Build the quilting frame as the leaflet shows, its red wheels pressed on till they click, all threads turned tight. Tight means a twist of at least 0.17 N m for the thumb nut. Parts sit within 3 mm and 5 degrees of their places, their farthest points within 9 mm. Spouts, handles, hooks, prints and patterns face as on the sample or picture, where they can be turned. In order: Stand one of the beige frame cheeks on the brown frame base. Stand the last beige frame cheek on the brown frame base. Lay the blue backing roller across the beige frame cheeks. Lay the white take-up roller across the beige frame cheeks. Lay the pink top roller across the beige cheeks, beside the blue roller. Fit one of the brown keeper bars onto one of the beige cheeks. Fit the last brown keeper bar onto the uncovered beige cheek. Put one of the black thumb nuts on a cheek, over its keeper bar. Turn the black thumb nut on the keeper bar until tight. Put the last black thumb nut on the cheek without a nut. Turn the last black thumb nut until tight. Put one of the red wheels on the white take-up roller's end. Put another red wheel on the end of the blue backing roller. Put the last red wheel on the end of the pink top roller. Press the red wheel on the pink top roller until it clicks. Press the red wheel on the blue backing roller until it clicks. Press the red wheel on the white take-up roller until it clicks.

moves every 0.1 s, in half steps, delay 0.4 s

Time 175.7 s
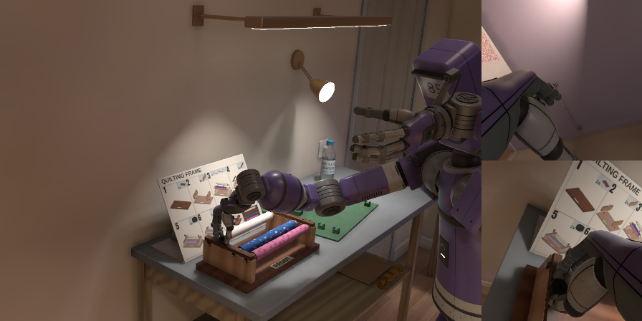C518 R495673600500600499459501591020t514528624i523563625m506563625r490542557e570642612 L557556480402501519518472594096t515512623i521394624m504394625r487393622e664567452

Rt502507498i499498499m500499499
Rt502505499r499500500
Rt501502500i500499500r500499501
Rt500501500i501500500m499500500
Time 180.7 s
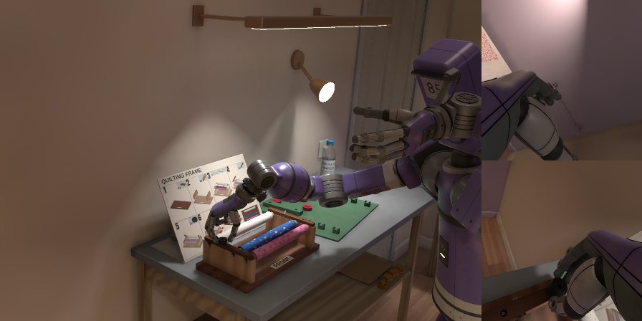C518 R495673599500600499400500495027t515526624i524568626m506568625r490541560e579647640 L557556480402501520519472594096t515512623i521394624m504394625r487393622e664567451

R500498500498386502500
R500498498498400502500t500502500i500499500m500499500
R498498498498416502500t500506499i500497499m500497499
R500500498500458500500t500502500i500497500m500497500
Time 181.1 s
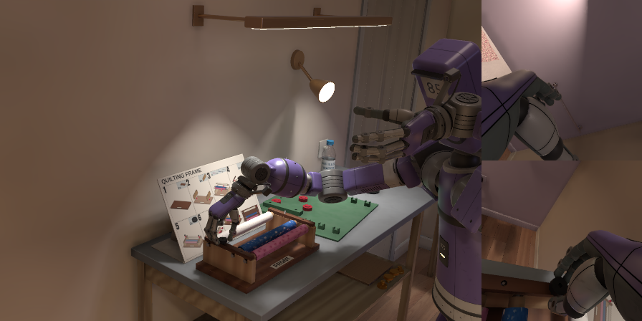C518 R495673600501600501421501439028t515525625i524569626m506569626r490541565e579643643 L557556480402500520519472594096t515512623i521394624m504394625r487393622e664567451

R500500500500510500500t500502500m500498500
R500502502502556500500t501507498i500497499m500497499r500500499
R502502502502590500500t501513496i499495498m500495497r500500497
R502500500500606500500t501512496i499494498
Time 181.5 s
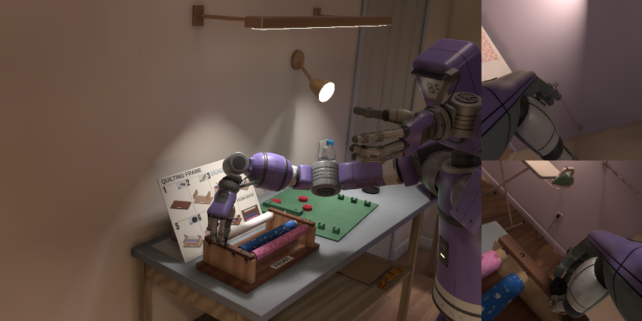C518 R495673599500600499465499406023t515528624i524566625m506566625r490540566e572635634 L557556480402501519519472594096t515512623i521394624m504394625r487393622e664567451

R500500500498612500500t501511497i499493498m500494498r500500497
R500498500498606500500r500500497
R498498500500586500500
R498498500500562500500r500500497
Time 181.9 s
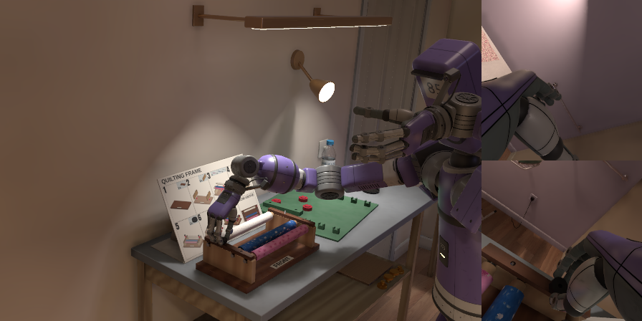C518 R495673600500600500422501438019t515531623i524566625m506565624r490540563e579643643 L557556480402501520519472594096t515512623i521394624m504394625r487393622e664567451

R498498500500532500500
Rt501510497i499495499m500496499r500501497
Rt501508498i499496499m500498499
Ri499497499r500501498
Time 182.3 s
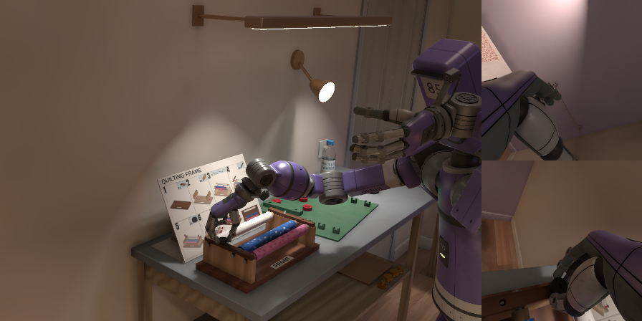C518 R495673600500600500400500494019t515530624i524565625m506564624r490540560e580646641 L557556480402500520519472594096t515512623i521394624m504394625r487393622e664567451

Rt500505499i500498500m500499500
Rt500501500i500499500m500499500r500500501
Rt500499500i500501500m500501500
Rt500499500i500502500m500501500r500499501
Rt500499500i500502500m500502500
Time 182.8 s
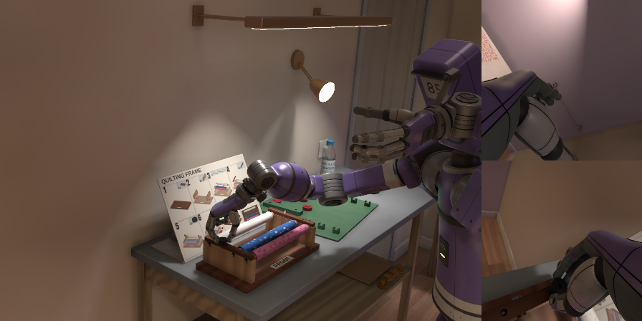C518 R495673600500600500400500498020t515529624i524565625m506565625r490542556e579647641 L557556480402500520519472594096t515512623i521394624m504394625r487393622e664567451

Rm500502500
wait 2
R502502500500492500500
R502500500500470500500
R500500500500442500500t500499500r500500501
R500500502500416500500t500498500i500501500m500501500r500500504
R500500502500396500500r500499506
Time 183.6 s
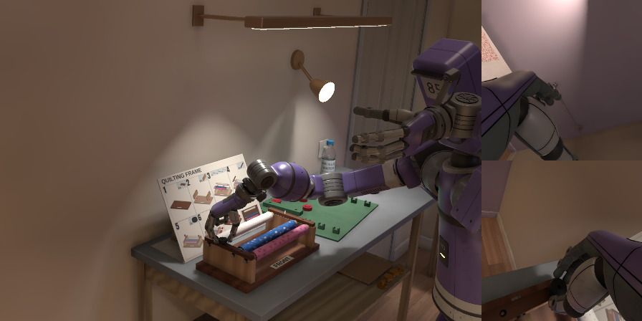C518 R495673600500600500400500498025t515527624i524567625m506567625r490541558e579646641 L557556480402501520519472594096t515512623i521394624m504394625r487393622e664567451

R498498502498388502500r500499506
R498500500498390502500t500503500i500497500m500497500r500500505
R498500498498408502500i499499500m500499500
R500498498500438500500t501507498i499497499m500497499r500501499
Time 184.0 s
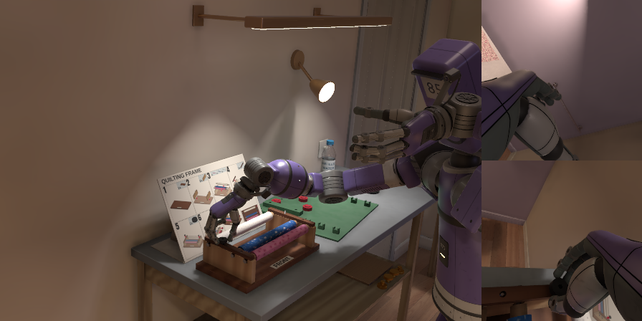C518 R495673600501600500411501455026t515526624i524568625m506568625r490541560e579643644 L557556480402501520519472594096t515512623i521394624m504394625r487393622e664567451

R500498500500488500500t501512497i499495499m500495499r500500497
R500500500502538500500t501514496i500494498m500494498r500500497
R502500500502578500500i500495499r500500497
R502500500500602500500t501512497i499494499r500500497e543554543
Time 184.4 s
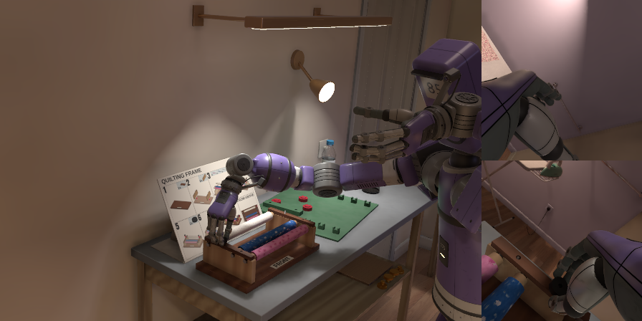C518 R495673600500600499464499407023t515528624i523566625m506566625r490540566e572635635 L557556480402501519519472594096t515512623i521394624m504394625r487393622e664567451

R502500500498612500500r500500497
R500500500498610500500r500500497
R498500500500596500500r500501497
R498500500500574500500
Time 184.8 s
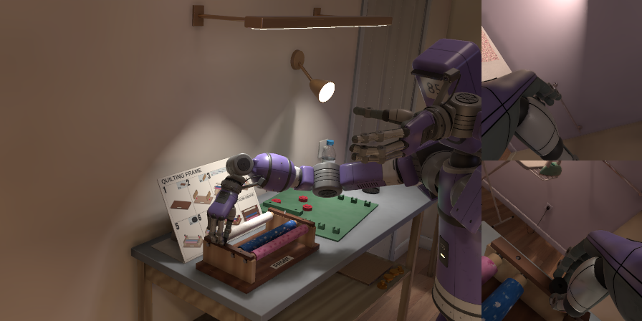C518 R495673600500600500434501425019t515531623i524565625m507565624r490540562e578642642 L557556480402501520519472594096t515512623i521394624m504394625r487393622e664567451

R498500502500542500500
Rr500501498
hold
R498498502500500500500
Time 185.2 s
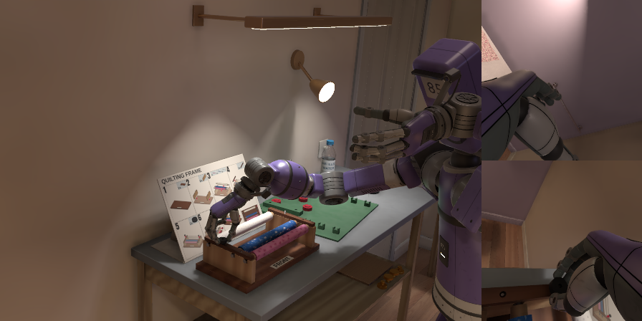C518 R495673599500600499401500486019t515530624i523565625m507565624r490541558e580647641 L557556480402501520519472594096t515512623i521394624m504394625r487393622e664567451

hold
Rt501510497i499496499m499497499r500501500
R500500502t500504499i500498500m500499500
Rt500499500i500501500m500501500r500499500
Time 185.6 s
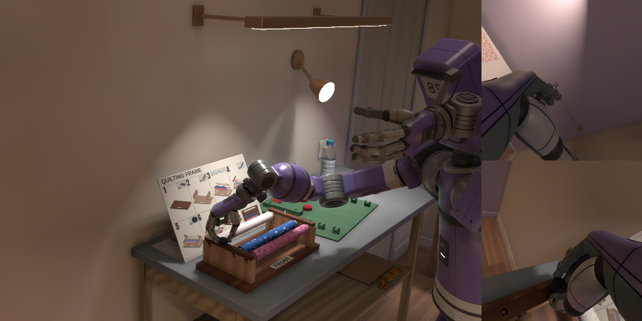C518 R495673599500600499400500499019t515530624i523565625m506564624r490542556e580647640 L557556480402501520519472594096t515512623i521394624m504394625r487393622e664567451

Rt500499500i500501500r500499500
R498500500t500498500i500502500m500502500
Rt500498500i500502500m500502500
Rm500501500
hold
R500500500500498500500t500499500r500499503
R500500500500480500500m500501500r500499505
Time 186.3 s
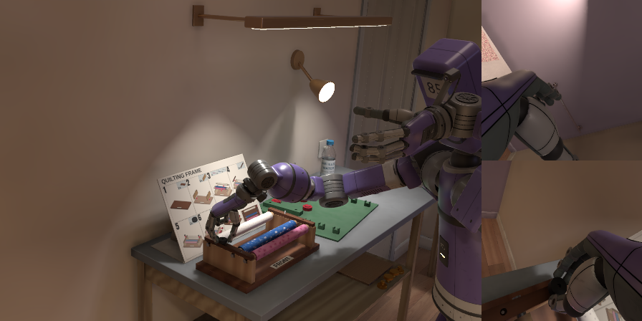C518 R495673600500600499400500499024t515527624i524567625m507566624r490542556e579647640 L557556480402501520519472594096t515512623i521394624m504394625r487393622e664567451

R500500500500454500500t500499500m500502501r500499506
R502502502500422500500t500499500i500501500r500499506
R502500502500398500500r500499505
R500500502500388500500r500500503
R498498500498386502500t500501500i500498500m500498500r500500502
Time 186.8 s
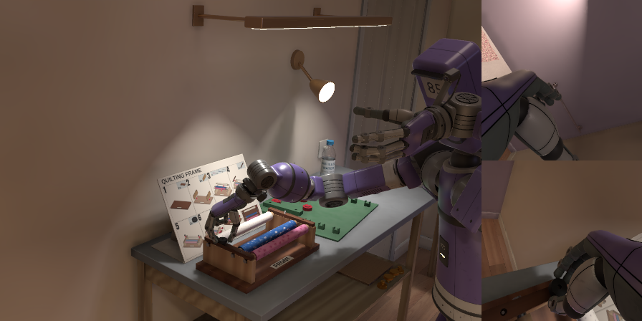C518 R495673599500600499401500489027t515526624i524568625m507567624r490541560e580647641 L557556480402501520519472594096t515512623i521394624m504394625r487393622e664567451

R498500498498404502500i500499500m500499500
R498498498500428502500t500505499i500497499m500497499r500500499
R500498498500474500500t500503500i500496500m500497500r500501500
R502500500500524500500i500499500m500499500
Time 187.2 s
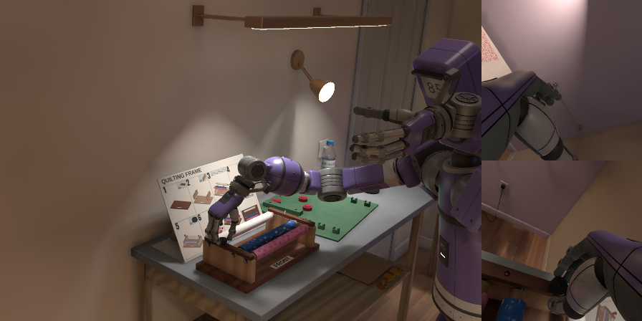C518 R495673600501600500431501427028t515525624i524569625m507569625r490540565e576640640 L557556480402500520519472594096t515512623i521394624m504394625r487393622e664567451

R502502502502568500500t501506499i500498500m500497499r500500498
R502502502502596500500t501512497i499495499m499495498r500500497
R500500500500610500500i499494498r500500497
R500500500498614500500t501511497i499492498m500493498r500500497
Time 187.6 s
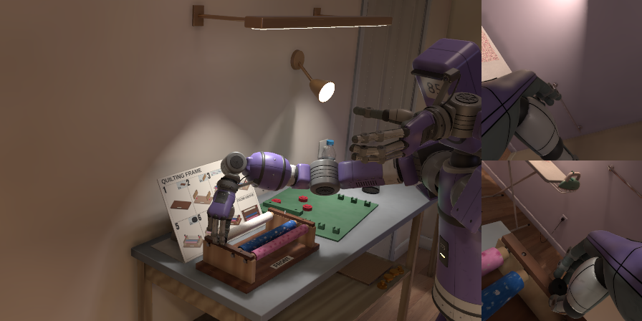C518 R495673599500600499462499408022t515528624i524565625m507566625r490541566e573637636 L557556480402501519519472594096t515512623i521394624m504394625r487393622e664567451

R500498500498600500500i499492498r500500497
R500498500500578500500r500500497
R498498500500552500500r500500497
Rm500495498
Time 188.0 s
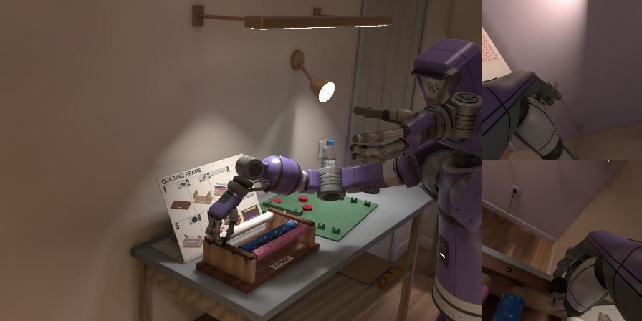C518 R495673600500600500413500452019t515531623i524565625m506564625r490541563e580645644 L557556480402500520519472594096t515512623i521394624m504394625r487393622e664567451

R500498500500506500500t501510497i499494498m500496499r500501497
Rt501509498i499495499m500497499
Rt501508498m500498499
Rt500504499i500498499m500499499r500500501
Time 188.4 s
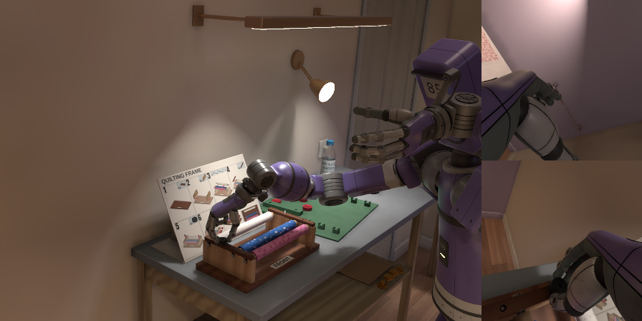C518 R495673600500600500400500498018t515530624i524564625m507563625r490541559e579647640 L557556480402501520519472594096t515512623i521394624m504394625r487393622e664567451

Rt500500499i500500499m500499500r500499501
Rt500499500i500501500m500501500
Rt500499500i500501500m500501500
R500500500t500498500i500502500m500502500
Ri500502500m500502500
Rm500503500r500500501
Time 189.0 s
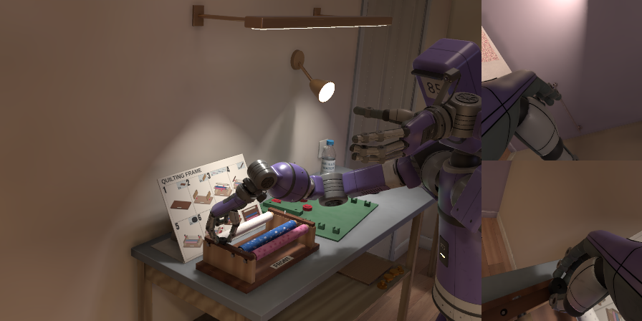C518 R495673600500600500400500499022t515528624i524566625m507564625r490541557e579647640 L557556480402500520519472594096t515512623i521394624m504394625r487393622e664567451

Rt500499500r500500504
R500500500500486500500t500498500i500501500r500499506
R500500500500464500500m500501500r500499506
R500502502500434500500r500500504
R500502500500408500500
R500500502498392500500r500500501
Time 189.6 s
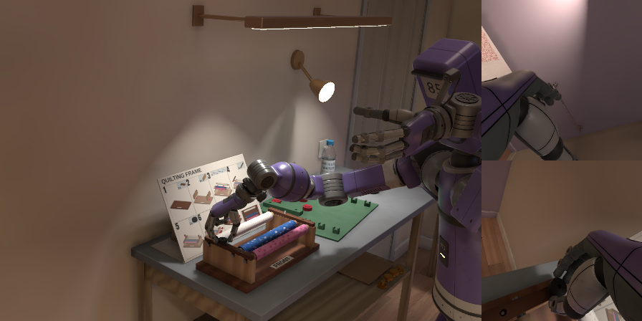C518 R495673599500600500400500492027t514526624i524568625m507568625r490540562e579646641 L557556480402501520519472594096t515512623i521394624m504394625r487393622e664567451

R500498500498388500500r500500501
R498498500498396502500t501503501i500496500m500496500
R498498498498416502500
R500498498500452502500t500504500i500496500
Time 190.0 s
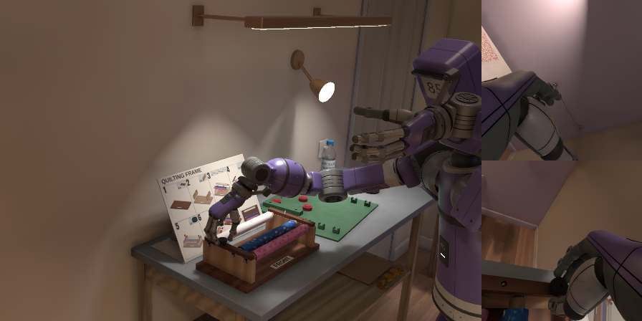C518 R495673600501600500419501441029t514525624i524569625m507569625r490540565e579643643 L557556480402501520519472594096t515512623i521394624m504394625r487393622e664567451

R502500500502504500500t500502500i499500500m499500500
R502500502502552500500t501509498i499497499m499496499r500500498
R502500502500586500500t501512497i499495499m500494498r500500497
R500500500500606500500t501512497i499494499m500493498r500500497e541554537
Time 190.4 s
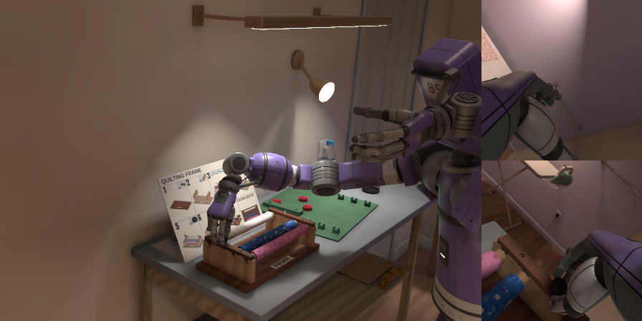C518 R495673599500600499465499406023t515527625i524565625m507565625r490540566e572634634 L557556480402501519519472594096t515512623i521394624m504394625r487393622e664567451

R500500500500614500500i499494498m500493497r500500497
R500500500498610500500r500500497
R500500500498588502500t500508498i500496499m500495499r500500497
R498498500500560500500m500496499r500500497
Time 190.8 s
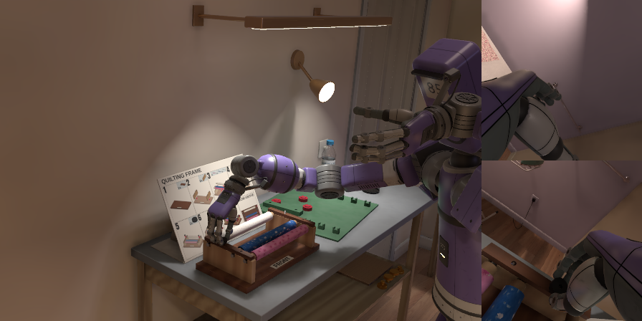C518 R495673600500600500423501436019t515530624i524564625m506565625r490540563e578643642 L557556480402501520519472594096t515512623i521394624m504394625r487393622e664567451

R498498502500532500500i499497499r500501497
Rt500506498
Rt500505499i499499500m500497499r500501498
Rr500501499
